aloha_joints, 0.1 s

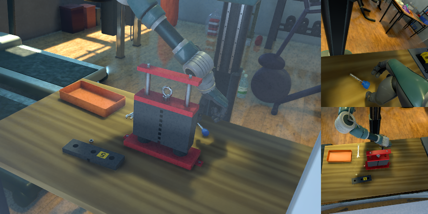R joints 76 15 -127 95 -75 36 113, 316 48 874, 4 -13 -99, -68 72 -13, 46, tips 15 16 125, 24 77 125, 6 77 125, -10 40 66, -21 39 59. Torso joints 875. Base. Camera 1184 241 1395, -80 -35 -49, -44 90 7
[1.326, 0.266, -2.223, 1.667, -1.308, 0.635, 1.979, 0.48, 0.015, 0.016, 0.125, 0.024, 0.077, 0.125, 0.006, 0.077, 0.125, -0.010, 0.040, 0.066, -0.021, 0.039, 0.059, 0.875, 0.000, 0.000, 0.000]

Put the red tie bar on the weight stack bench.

[1.419, 0.384, -2.159, 1.803, -1.235, 0.664, 2.000, 0.49, 0.015, 0.015, 0.125, 0.024, 0.077, 0.125, 0.007, 0.078, 0.125, -0.010, 0.040, 0.066, -0.021, 0.039, 0.059, 0.875, 0.000, 0.000, 0.000]
